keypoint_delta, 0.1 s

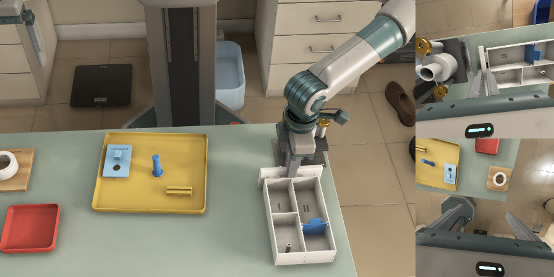R -450 812 905, 0 100 0, -100 0 -5, 128. L 198 1017 749, 0 100 0, 7 0 -100, 12. Camera 1082, 0 77 64, 100 0 0

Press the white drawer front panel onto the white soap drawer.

R500499501500501499500501500 L500501501498500511500500487
